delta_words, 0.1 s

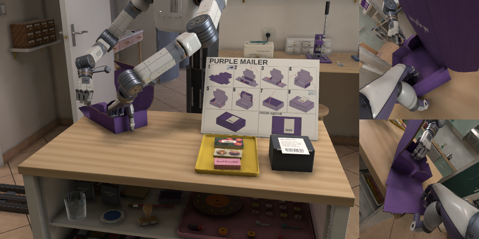R -415 527 1602, -7 98 -16, 25 -14 -96, 25, tips 17 19 106, 16 75 108, 6 44 74, -10 40 66, -21 39 59. L -214 523 1367, 8 100 3, 62 -3 -78, 61, tips 15 -8 124, 21 -86 125, 4 -83 124, -13 -86 122, -28 -88 109. Base. Camera 541, 0 34 94, 100 1 0

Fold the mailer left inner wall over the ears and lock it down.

R left 7 down 10 away 4 tipaway 0 close 1t501502499i500501500m500499500r500500500l501500500 L right 2 down 20 near 3 tipnear 1 tipright 3 open 9t500500500i499506500m496477502r500500500l500501500 B500500500
